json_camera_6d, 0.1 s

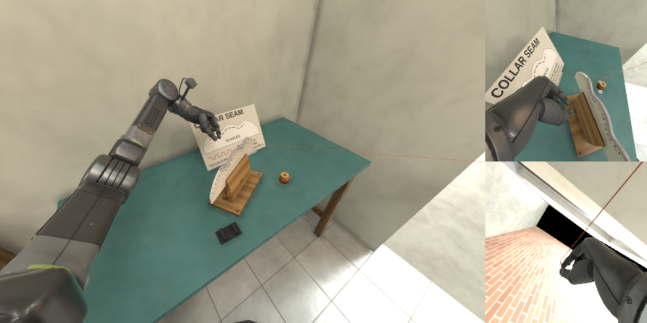R 888 14 347, 94 28 -21, 34 -59 73, 0, tips 15 40 124, 16 53 126, 7 44 70, -9 40 63, -22 39 57. L -100 -96 660, 49 86 17, -42 40 -81, 1, tips 15 -35 124, 16 -58 126, 6 -44 75, -10 -40 66, -21 -39 59. Base. Head 14 35. Camera 578, -2 -76 -65
{"right": {"position": [0.888, 0.014, 0.347], "rotation": [-0.080, 0.753, 0.653, 0.342, -0.595, 0.728], "gripper": 0.000, "thumb": [0.015, 0.040, 0.124], "index": [0.016, 0.053, 0.126], "middle": [0.007, 0.044, 0.070], "ring": [-0.009, 0.040, 0.063], "little": [-0.022, 0.039, 0.057]}, "left": {"position": [-0.100, -0.096, 0.660], "rotation": [0.761, -0.327, -0.560, -0.424, 0.403, -0.811], "gripper": 0.001, "thumb": [0.015, -0.035, 0.124], "index": [0.016, -0.058, 0.126], "middle": [0.006, -0.044, 0.075], "ring": [-0.010, -0.040, 0.066], "little": [-0.021, -0.039, 0.059]}, "base": [0.000, 0.000, 0.000], "head": [0.249, 0.618]}

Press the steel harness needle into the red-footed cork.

{"right": {"position": [0.890, 0.015, 0.346], "rotation": [-0.080, 0.753, 0.653, 0.342, -0.595, 0.728], "gripper": 0.000, "thumb": [0.015, 0.043, 0.123], "index": [0.016, 0.051, 0.125], "middle": [0.007, 0.044, 0.070], "ring": [-0.010, 0.040, 0.063], "little": [-0.021, 0.039, 0.057]}, "left": {"position": [-0.099, -0.096, 0.660], "rotation": [0.761, -0.327, -0.560, -0.424, 0.403, -0.811], "gripper": 0.001, "thumb": [0.015, -0.034, 0.125], "index": [0.016, -0.058, 0.126], "middle": [0.006, -0.044, 0.075], "ring": [-0.010, -0.040, 0.066], "little": [-0.021, -0.039, 0.059]}, "base": [0.000, 0.000, 0.000], "head": [0.248, 0.618]}
